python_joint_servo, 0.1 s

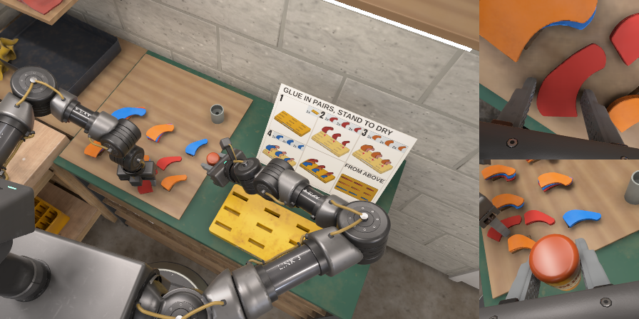R joints 96 53 -115 124 -20 -9 -94, 499 -147 158, 33 69 -64, 90 -43 0, 39. L joints 90 8 -114 110 -68 -8 28, 419 72 22, 0 0 -100, 30 -95 0, 54. Torso joints 775. Base. Camera 75 -356 1116, 43 12 -90, 29 -96 1
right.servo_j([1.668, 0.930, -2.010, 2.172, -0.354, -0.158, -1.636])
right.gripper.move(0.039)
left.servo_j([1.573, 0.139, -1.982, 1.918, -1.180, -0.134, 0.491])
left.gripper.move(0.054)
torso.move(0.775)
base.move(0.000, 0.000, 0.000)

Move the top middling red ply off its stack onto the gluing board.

right.gripper.move(0.029)
left.servo_j([1.573, 0.140, -1.982, 1.919, -1.180, -0.134, 0.491])
left.gripper.move(0.059)
